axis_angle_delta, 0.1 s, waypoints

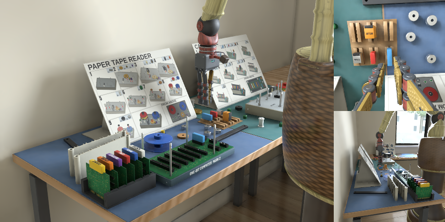R 609 132 95, 0 0 -100, -41 91 0, 19. Base. Camera -691 823 538, 88 -36 -32, -38 -93 -1

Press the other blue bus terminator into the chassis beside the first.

position: -0.1 0.1 -0.4; rotation: 0.48 -0.87 0.12 0.5
base: 0.0 0.0 0.0
